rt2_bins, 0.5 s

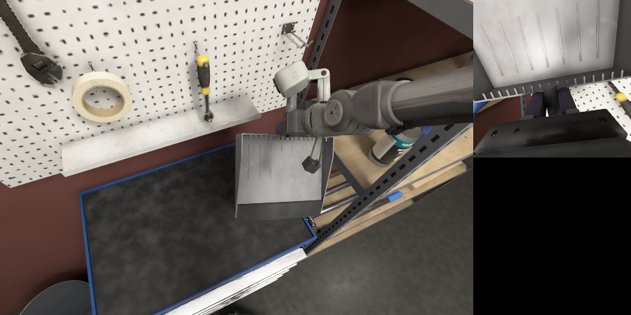R 540 241 1308, 41 41 -81, -49 85 18, 26. Camera 116 238 1766, 54 16 -83, 35 -93 5

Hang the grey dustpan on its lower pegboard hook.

0 161 116 181 99 116 172 255
